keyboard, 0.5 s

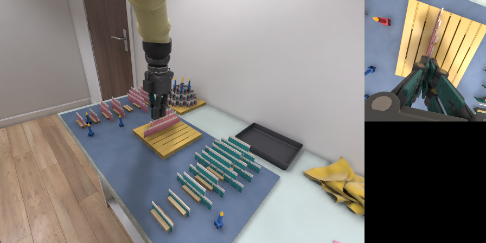R -68 323 563, 0 100 -1, 69 0 -72, 1. Camera 1229, 3 53 85, 100 -6 0

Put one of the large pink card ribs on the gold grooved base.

> f2 x1
